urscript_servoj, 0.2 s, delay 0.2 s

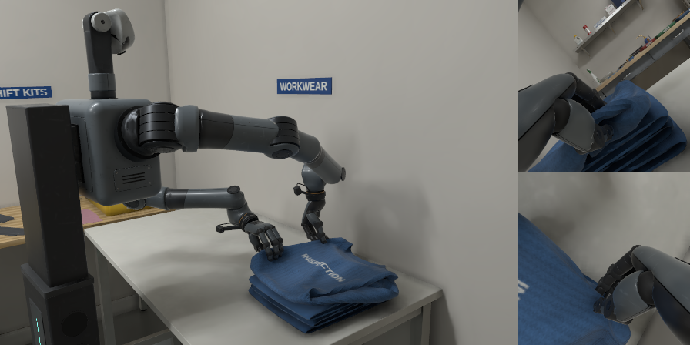R joints 76 40 -102 48 -74 61 120, 624 -231 901, -7 -62 -78, 16 77 -62, 1, tips 16 36 124, 24 54 124, 6 53 126, -13 48 121. L joints 28 12 -48 83 96 -48 -75, 424 -201 895, -8 -61 -79, 13 77 -62, 6, tips 17 -39 121, 25 -62 125, 6 -62 125, -14 -59 121. Torso joints 756. Base. Camera -388 -1082 1405, 65 73 -20, 75 -67 -3
servoj([1.3330, 0.7045, -1.7791, 0.8405, -1.2857, 1.0572, 2.0908]) # right
rq_move(253) # right
set_thumb([0.016, 0.036, 0.124]) # right
set_index([0.024, 0.054, 0.124]) # right
set_middle([0.006, 0.053, 0.126]) # right
set_ring([-0.013, 0.048, 0.121]) # right
servoj([0.4828, 0.2022, -0.8376, 1.4560, 1.6774, -0.8458, -1.3018]) # left
rq_move(238) # left
set_thumb([0.017, -0.039, 0.121]) # left
set_index([0.025, -0.062, 0.125]) # left
set_middle([0.006, -0.062, 0.125]) # left
set_ring([-0.014, -0.059, 0.121]) # left
set_torso([0.756])
set_base([0.000, 0.000, 0.0000])

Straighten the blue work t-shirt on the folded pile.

servoj([1.3303, 0.6860, -1.7781, 0.8254, -1.2854, 1.0545, 2.0941]) # right
rq_move(255) # right
set_thumb([0.021, 0.067, 0.110]) # right
set_index([0.023, 0.041, 0.118]) # right
set_middle([0.006, 0.041, 0.120]) # right
set_ring([-0.013, 0.047, 0.121]) # right
servoj([0.4771, 0.2076, -0.8317, 1.4520, 1.6848, -0.8538, -1.3143]) # left
rq_move(255) # left
set_thumb([0.021, -0.061, 0.111]) # left
set_index([0.024, -0.045, 0.119]) # left
set_middle([0.006, -0.053, 0.121]) # left
set_ring([-0.014, -0.055, 0.120]) # left
